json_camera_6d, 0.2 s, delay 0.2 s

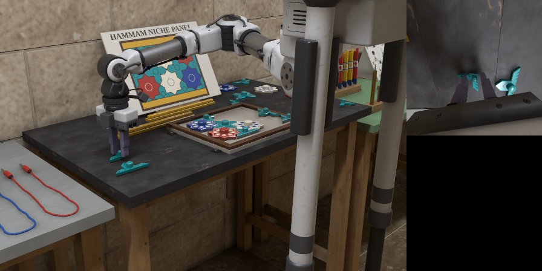R -224 40 1302, 2 94 34, 80 19 -57, 28. Base. Camera 504, -2 -94 -34
{"arm": {"position": [-0.224, 0.040, 1.302], "rotation": [0.598, -0.282, 0.750, 0.802, 0.190, -0.567], "gripper": 0.028}, "base": [0.000, 0.000, 0.000]}

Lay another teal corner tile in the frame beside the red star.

{"arm": {"position": [-0.223, 0.040, 1.302], "rotation": [0.598, -0.282, 0.750, 0.802, 0.190, -0.567], "gripper": 0.010}, "base": [0.000, 0.000, 0.000]}
